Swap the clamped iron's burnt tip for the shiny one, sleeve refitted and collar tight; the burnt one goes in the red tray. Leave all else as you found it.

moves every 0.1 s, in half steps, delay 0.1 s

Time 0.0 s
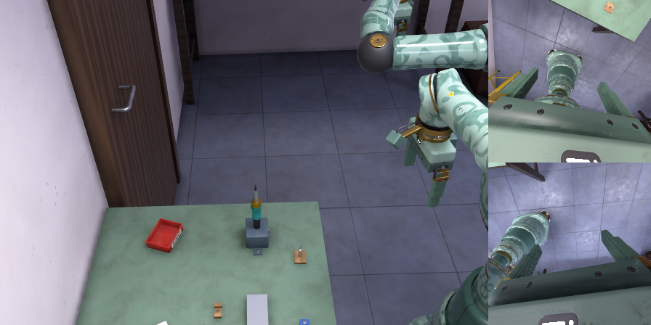C541 R595691589500600500484500599110e571660525 L582690446500600500486500599110e598624376

hold
R500504500 L500504500e502496502
R500518500e496512498 L500520500e505494506
R500536500e492524497 L500536500e505500508
R500550498e492536497 L500550500e503512510
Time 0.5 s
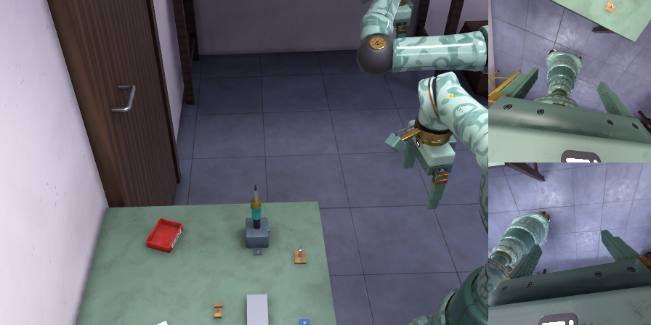C541 R594693589499600500484500599110e571662525 L582693446500600500486500599110e598623377

R500550500e490540499 L500550500e501520508
R500546500e490538501 L500546500e499524506
R502542500e490534501 L500540500e500522504
R502538500e490528501 L502536500e500520504
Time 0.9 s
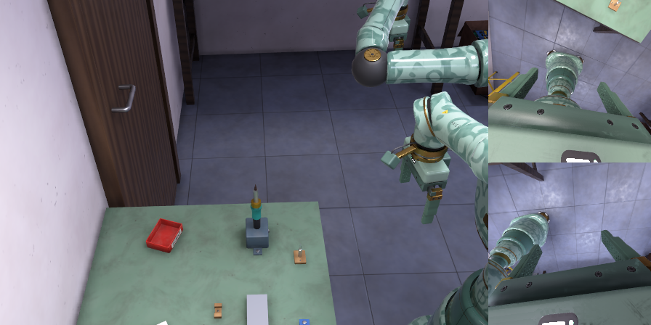C541 R594704589500600500484500599110e569669525 L582704446501600500486500599110e598627378

R502524500e488516503 L502524500e504514504
R502508500e492502501 L502508500e506500503
hold
hold
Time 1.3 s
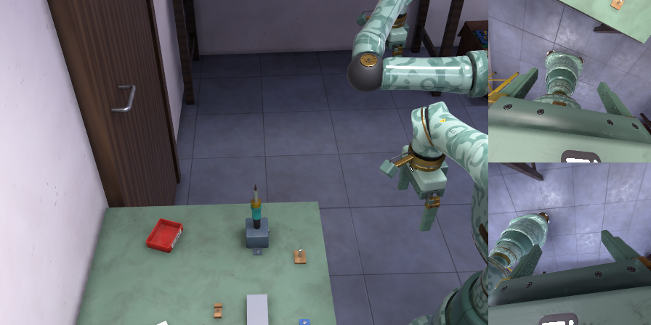C541 R594708589499600500484500599110e567673525 L582708446501600500486500599110e599630379

hold
hold
hold
B503497501
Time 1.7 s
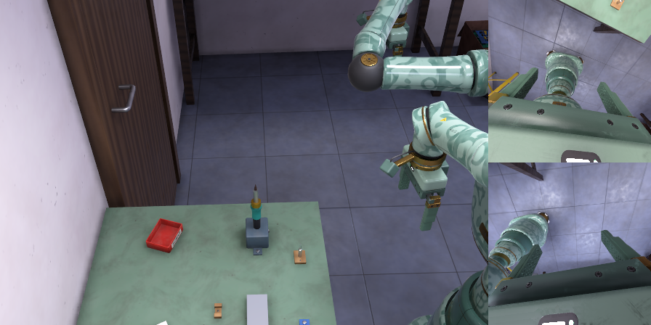C541 R594708589500600500484500599110e567673525 L582708446501600500486500599110e599629379

B507494503
B510490505
B514487506
B517484508
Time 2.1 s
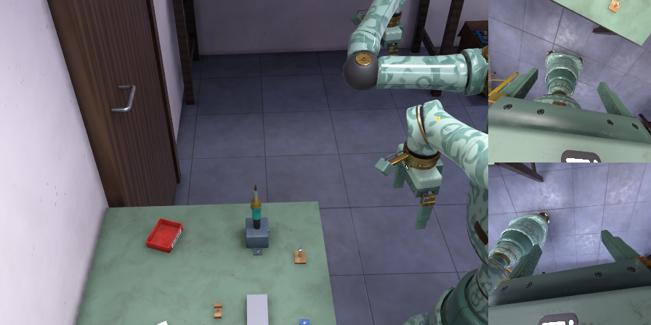C541 R590708590500600500483500599110e564673526 L579708447501600500485500599110e597629381

B520481509
B523478510
B526476511
B527475512
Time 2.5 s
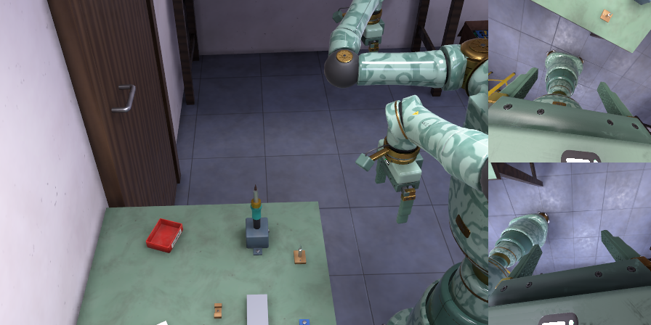C541 R576708595499600500481500598110e553673530 L570708452501600500482500598110e589629385

B529473513
B529472513
B529472513
B529473513
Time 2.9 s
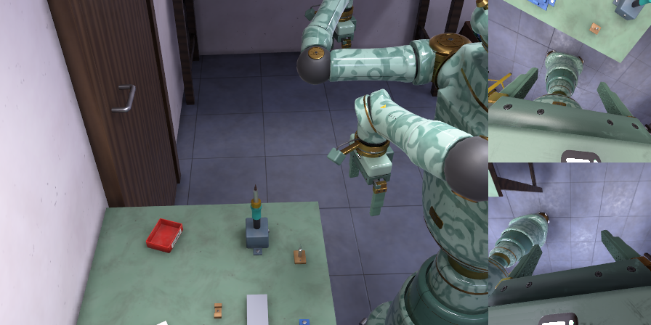C541 R558708601500600500477500597110e537673535 L556708457501600500479500598110e579629392

B529474513
B527475512
B525476511
B522479509
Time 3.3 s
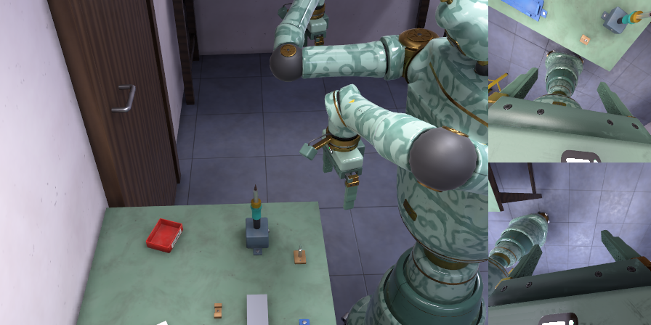C541 R539708605500600500473500596110e521673539 L543708462501600500475500597110e568629397

B519482508
B516485507
B513488506
B509491504
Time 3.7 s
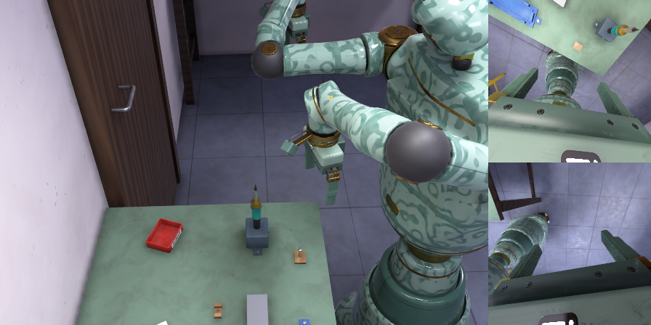C541 R527708608500600500471500596110e510673542 L534708465501600500473500596110e560629401

B505495503
hold
hold
hold
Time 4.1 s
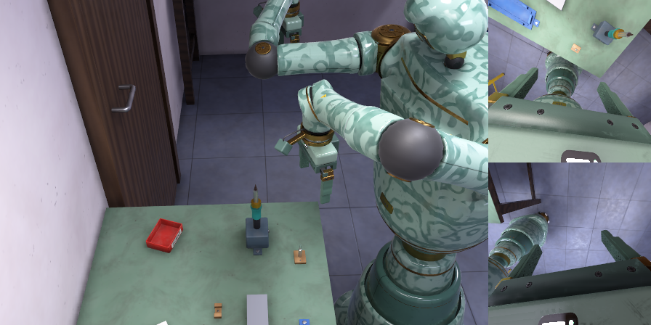C541 R524708609500600500471500596110e506673542 L532708466501600500472500596110e558629403

hold
hold
R496500490500504500494 L492500506500518500493
R491502476500508500476 L481498513500540500477
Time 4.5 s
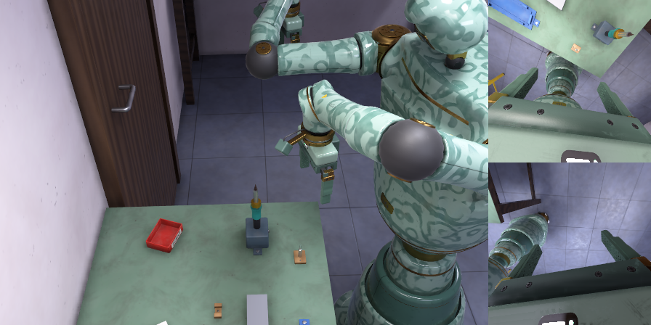C541 R524708609500600500471500596110e506673542 L532708466501600500473500596110e558629403

R478504453500516500500 L465500524500568500500
R467506432500524500477 L452500532500590500483
R460508416500530500500 L448500536500600500500
R456508408500532500477 L448500536500604502484
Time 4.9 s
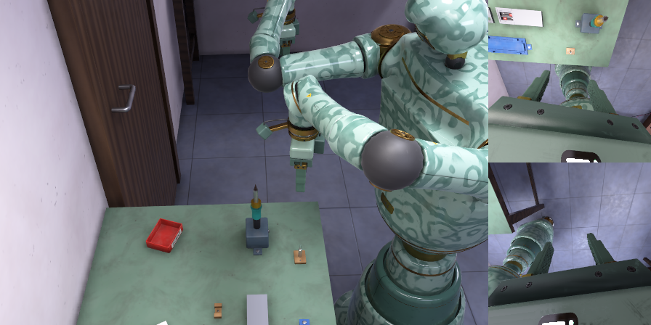C541 R519709598500600500484500599063e507677533 L524708471501600500526500597070e552637405

R457510406500534500500e533528407 L448500536502604502500
R460510412498532500500e534512414 L452500534502594502500
R473506443498520500500e525480437 L469500520500560502500
R491500478e512446463 L490498507500524502500
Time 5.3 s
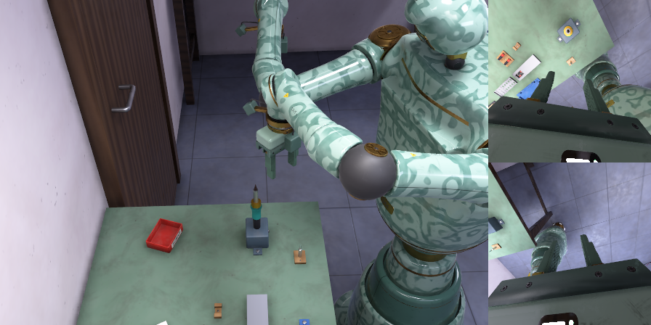C541 R510712579500600500507500600040e514683514 L513708478501600501582499558054e546649413

Re505424478
Re507412480 L502500500500500500500
Re511406487 L500500500
Re514404493
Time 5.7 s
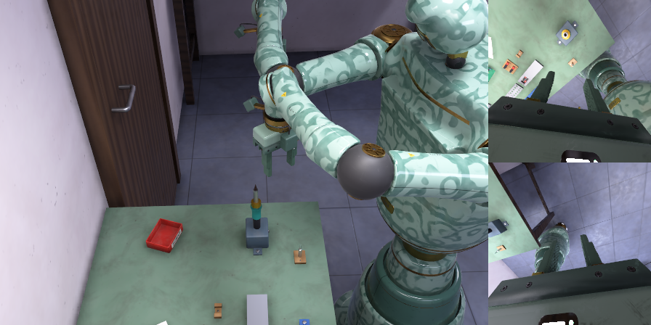C541 R510712578500600500508500600040e516669507 L513708479501600501584499554054e545650414

Re518402499
Re522404507
R502500500e527398513
Re531398526
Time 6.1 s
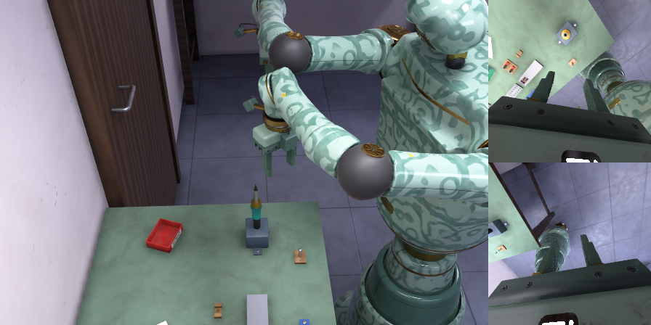C541 R510712578500600500508500600040e519648507 L513708479501600501584499554054e545650414

Re534398536
R504498502e538404542
Re539410552
Re543416562
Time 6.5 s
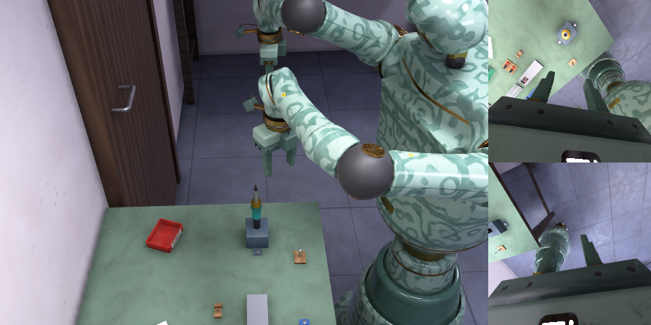C541 R510712578500600500508500600040e526628514 L513708479501600501584499554054e545650414

Re545422568
Re545432572
R491502480500506500492e532460538 L490498507500522500486
R473506443500520500500e513500473 L481500513500538500500
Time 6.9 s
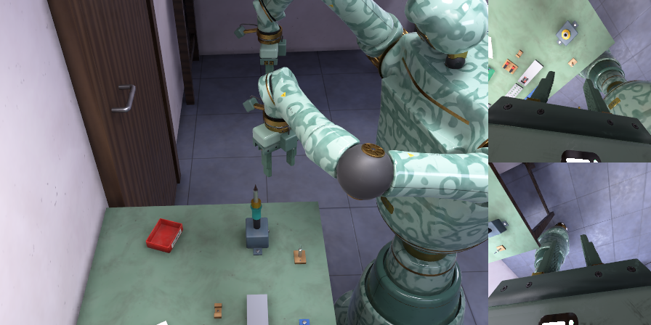C541 R510711578500600500508500600040e535611528 L513708479501600500585499553054e545650414

R467506434500522500500e501520442 L486502509500528500500
R482502459500514500500e498514464
Re498504492 L502498500
hold
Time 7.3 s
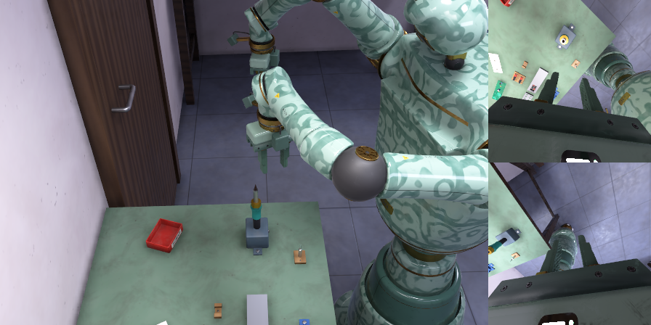C541 R505713568500600500520500598032e537612521 L510708480501600501592499538040e544653417

hold
hold
hold
hold
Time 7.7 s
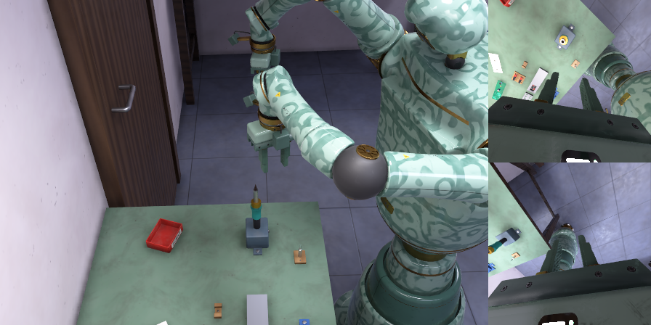C541 R505713568500600500520500598032e537612522 L510708480501600500592499538040e544653417

hold
hold
L500508500
L502518502500500500497
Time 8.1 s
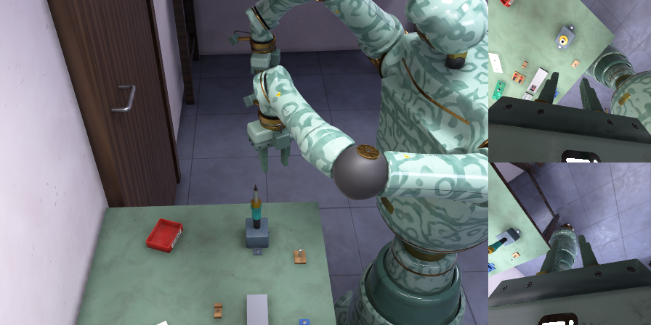C541 R505713568500600500520500598032e537612522 L510708480501600500592499538040e544653417

L504534504
L504544506500500500497
L504550506
L502550506
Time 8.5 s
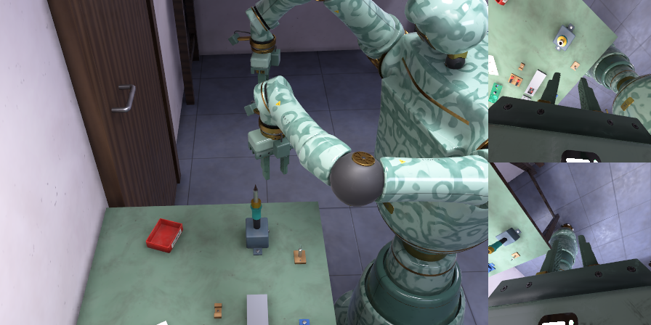C541 R505713568500600500520500598032e537612522 L511716481501600500592499538035e543657417

L504552506
L504550506
L504540504
L502526502
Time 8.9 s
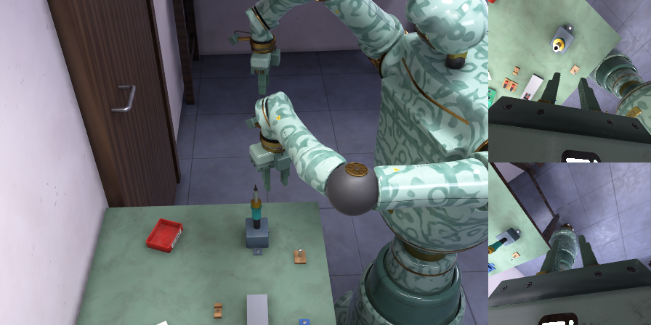C541 R505713568500600500520500598032e537612522 L511726483501600500592499538035e542664418

hold
L502504500
hold
L500500500500500502465
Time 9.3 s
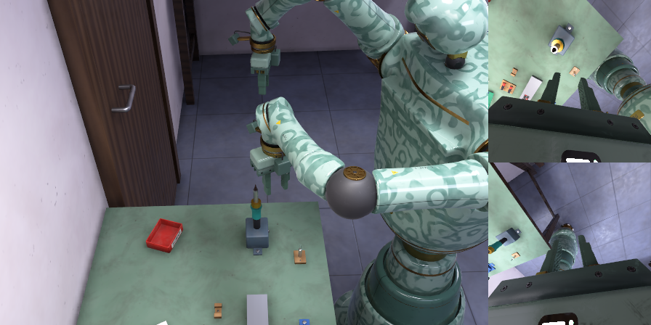C541 R505713568500600500520500598032e537612522 L512729483501600500592499538035e542666418

L500498500
hold
hold
L500498500500478500500
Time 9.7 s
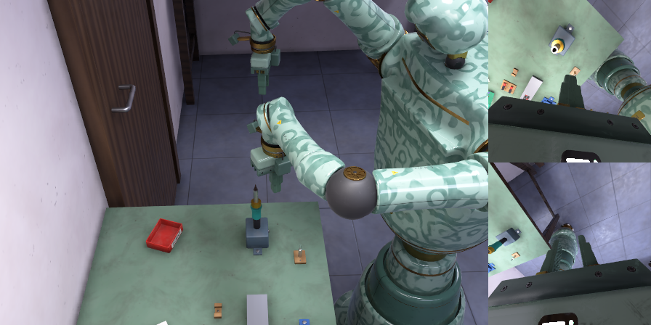C541 R505713568500600500520500598032e537612522 L511729483500600500592500538000e542666418

L500498500500438500500
L500498500500406500500
L502498500500396500500
L502498500500396500500
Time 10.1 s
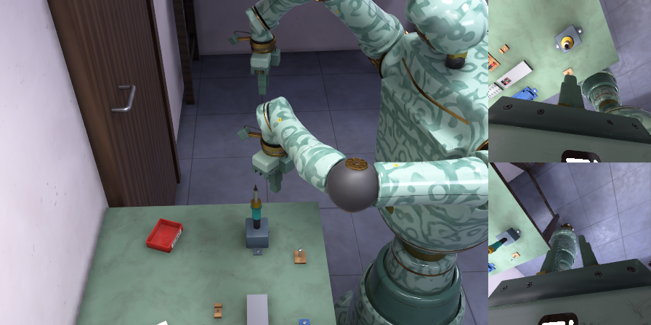C541 R505713568500600500520500598032e537612522 L511729483500600500564500577000e542662418

L500500500500398500500
L500500500502396500500
L500498500502394500500
L502498500502394500500
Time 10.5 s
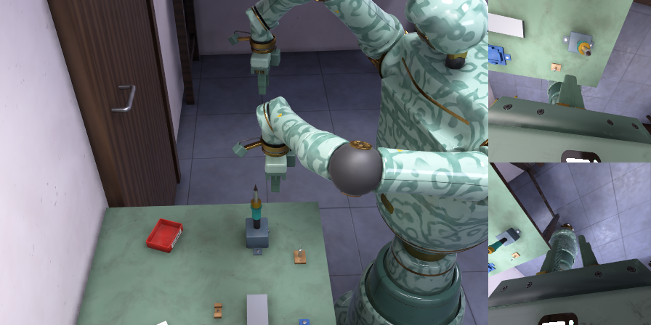C541 R505713568500600500520500598032e537612522 L511729483500600500495500600000e543655421

L500498500500396500500
L500498500500398500500
L500498500500396500500
L502498500502396500500
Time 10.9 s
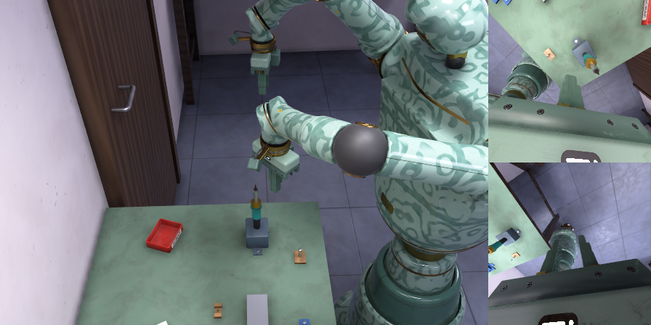C541 R505713568500600500520500598032e537612522 L511729483500600500428500569000e544647424

L500498500502396500500
L500498500500396500500
L502498502500396500500e531438566
L502498500502406500500
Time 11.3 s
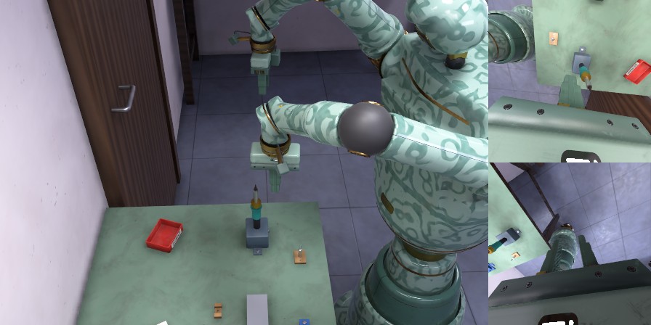C541 R505713568500600500520500598032e537612522 L511729483501600500400501501000e547640430

L496496498502440502500
L498498498500478502500
hold
hold
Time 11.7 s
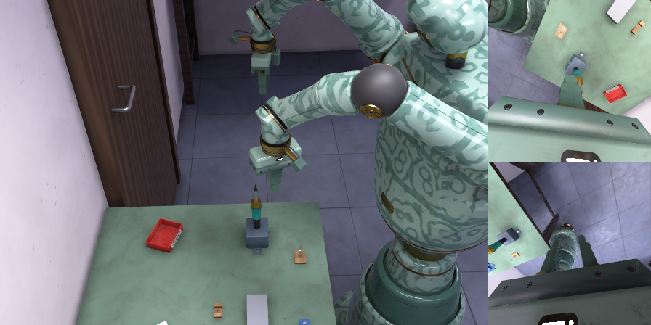C541 R505713568500600500520500598032e537612522 L511729483500600500407500465000e553630442

hold
hold
hold
L500496502500524500510e491510480
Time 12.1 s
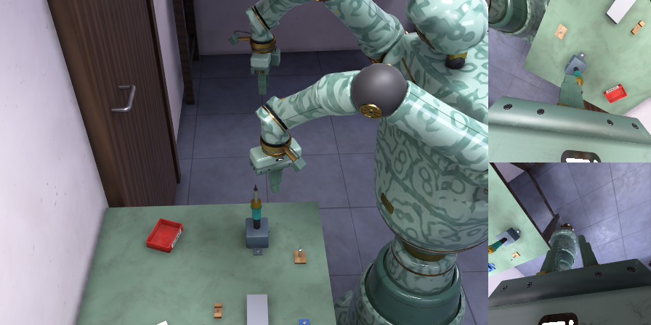C541 R505713568500600500520500598032e537612521 L511729483500600500406500465000e553630443

L498494502500550500517e478526453
L496492504500578500500e465550430
L494490504500596500511e465560434
L490488502498602500500
